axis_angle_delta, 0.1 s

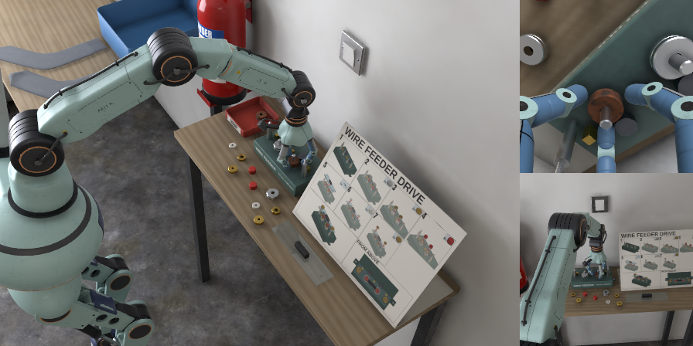R 603 -120 67, 0 0 -100, 93 37 0, 41, tips 0 -29 146, 25 14 146, -25 14 147. Base. Camera -75 -1178 1361, 32 60 -73, 88 -47 1

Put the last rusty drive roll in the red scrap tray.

position: 0.0 0.0 0.0; rotation: -0.34 -0.22 -0.92 0.1; gripper: 3.5; thumb: 0.0 0.5 0.0; index: -0.4 -0.2 0.0; middle: 0.5 -0.3 0.0
